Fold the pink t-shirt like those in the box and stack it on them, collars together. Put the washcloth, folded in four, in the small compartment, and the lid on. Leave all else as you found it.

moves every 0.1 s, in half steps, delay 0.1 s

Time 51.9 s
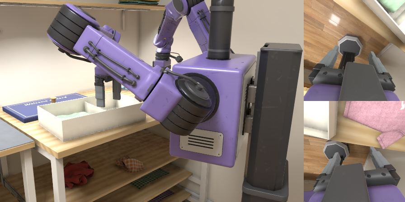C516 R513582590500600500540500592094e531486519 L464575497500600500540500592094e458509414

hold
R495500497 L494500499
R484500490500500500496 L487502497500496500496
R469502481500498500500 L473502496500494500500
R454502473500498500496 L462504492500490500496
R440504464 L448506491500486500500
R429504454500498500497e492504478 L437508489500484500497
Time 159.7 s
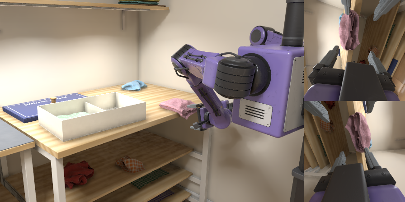C516 R568618609416525548481403518060e624521584 L549618590450525583519597482094e532539516

R493500504 L496500508
R488500504 L493502514
R485500507 L491502518
R480500511 L489502522
R477500513 L485500525
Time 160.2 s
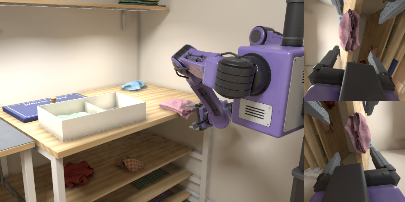C516 R566618610416525548482403518094e624521584 L548618592450525583519597482094e533539516

R475498517 L483500527
R473500517 L480500526
R472498520 L480500526
R474500519 L479500525
R475498520 L479500525
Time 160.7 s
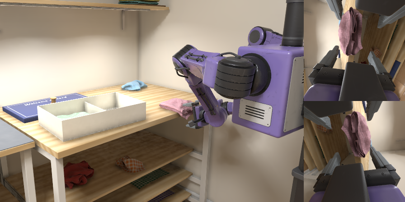C516 R561618613416525548482403518094e622522583 L545618597450525583518597482094e533539516

R475500520 L479500525
R478500521 L481498524
R481500518 L482500520
R486500514 L486500514
R488498510 L489500509
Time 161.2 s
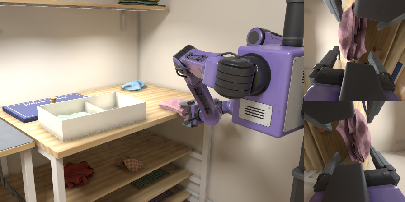C516 R555618618416525548481403518094e621523583 L540618603450525583519597482094e534539516

hold
hold
R500500500
hold
hold
R501498502500500500488 L501498502500500500488
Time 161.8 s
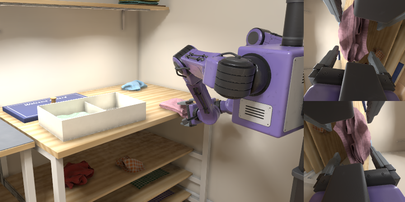C516 R554618619416525548481403518094e620523583 L538618604450525583519597482094e534539516

R501494502500498500477 L501494502500500500477e493502498
R501492502 L501492502e493500498
R500492503500500500488 L500492500500500500488
R498492501 L500492500
R498492501500500500488 L498492501500500500490
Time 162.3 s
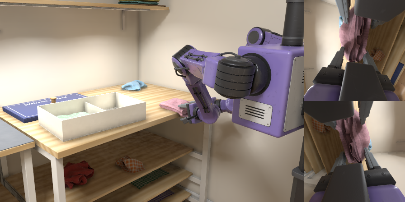C516 R554617620416525548481403518059e621523583 L539617604450525583519597482059e533539516

R500490500 L498490501500500500488
R500490500500500500490 L498490501500500500490
R500492500500500500490 L500492500500500500490
R500492500500500500490 L500492500500500500490
R498492501500500500490 L500492500500500500490
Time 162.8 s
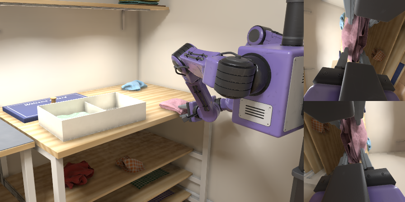C516 R554615620416525548481403518037e621521582 L538615604450525583519597482037e532538516

R498492501500500500490e511496504 L498492501501500502492
R498494501500500500495e508498504
hold
L500498500
R500500500500500500490 L500500500500500500490
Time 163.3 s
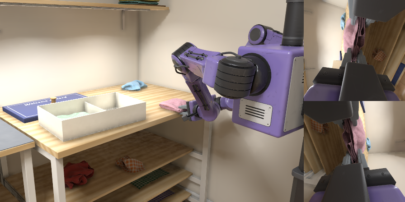C516 R554614620416525548481403518022e622520583 L538614604450525583518597482021e532537516

hold
R500500500500500500497 L500498500
hold
R500500500500500500495 L499498498500500500494
R500500500500500500495 L499500498500500500494
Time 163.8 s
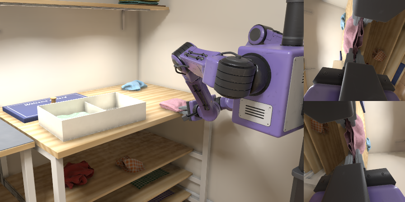C516 R554614620416525548481403518009e622520583 L538614604450525583518597482008e532537516

L498500501
hold
hold
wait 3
R498494501 L500494500499500498500
R498486501499500498500 L498488501497500497500
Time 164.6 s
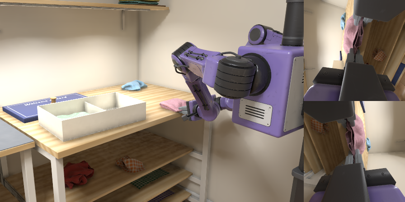C516 R554614620416525548481403518009e622520583 L538614604450525583518597482008e532537516

R497478503497500497500 L497478503496500495500
R497472503493500495500 L496472501495500494500
R495464504492500494500 L495464504495500494500
R495458504492500494500 L495458504494500492500
R494452505494502492500 L494454505492500494500
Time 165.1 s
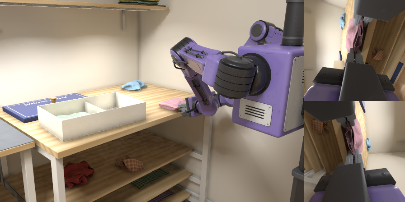C516 R553610621416528547479404520009e623515581 L538610605451528582521596480008e531532514

R494452505494502492500 L494454505491500492500
R493452504492500491500 L494454505490500490500
R493454504490500490500 L493454504491500489500
R493454504488500489500 L493452504491500489500
R493452504488500489500 L493454504488500489500e481460477
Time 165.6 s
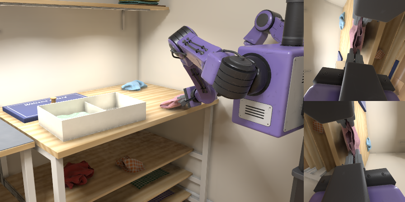C516 R552601622419535546474407525009e626504577 L536601606452536580527593474008e528522511

R493452504488500489500 L493454504488500489500
R493454504488500489500 L493454504488500489500
R491460502488500489500e529470484 L491458502488500489500
R491464502491500489500e527476488 L491464502490500490500
R493472501494500492500e522482492 L493472501494500492500
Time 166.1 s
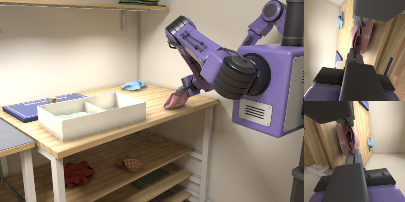C516 R550590622422547542466412534009e632495572 L535590607456547577535587466008e525513506

R496478501496500495500e513486494 L496480501495500494500
R498486501497500497500e507492496 L496486501
Re504496499
L500498500
R500500500
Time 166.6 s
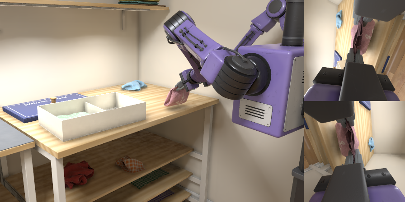C516 R549585623424551541462415537009e635492571 L533586607458552575538585463008e524510504

hold
hold
hold
hold
hold
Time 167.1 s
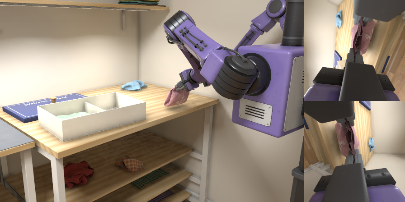C516 R549585623424551541462415537009e635492571 L533586607458552575538585463008e524510504

hold
hold
R500492500e500492500 L500492500e499494498
R500480500e500480500 L500480500e499480498
R500462500e500464500 L500464500e499464498
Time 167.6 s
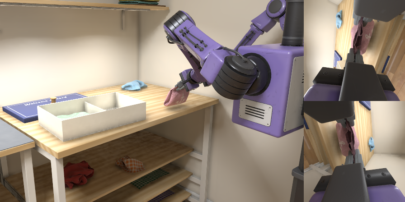C516 R549585623424551541462415537009e635492571 L534585607458552575538585463008e524510504

R500448497e502450499 L502448499e500450497
R500436497e505442496 L500436497e500440497
R502434499e505440496 L500434497e500438497
R500436500e503442497 L500438500e500440497
R500444500e502446499 L500444500e500444500
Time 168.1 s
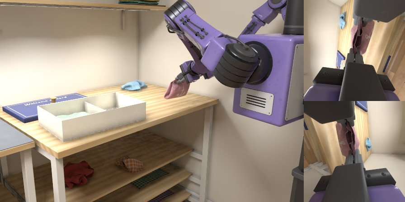C516 R549576623424551541462415537009e635482571 L534576607458552575538585463008e524500504

R500448500e500448500 L500446500e500446500
R500448500e500448500 L500448500e500448500
R500448500e500448500 L500448500e500448500
R500448500e498450501 L500448500e500450500
R500450500e498450501 L500448500e500448500
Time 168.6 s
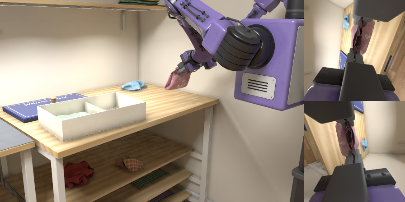C516 R549563623424551541462415537009e636470570 L534563607458552575538585463008e524488504

R500450500e498450501 L500450500e500448500
R500450500e498448501 L500450500e500448500
R500450500e498448501 L500452500e498450501
R500458500e495452504 L500458500e498454504
R500470500e495466504 L500470500e500466503
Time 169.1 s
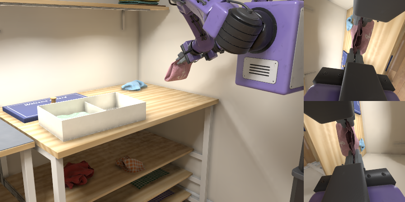C516 R549553623424551541462415537009e635459571 L534553607458552575538585463008e524477504

Re497482503
R500496500
hold
hold
hold
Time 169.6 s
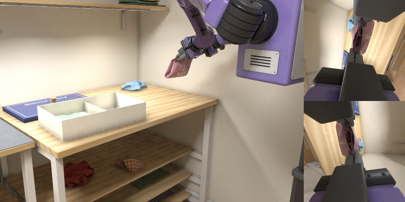C516 R549548623424551541462415537009e635455571 L534548607458552575538585463008e524473504

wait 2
B500500501
B500500507
B500500517
B500500528
R495498497 L496500495 B500500538
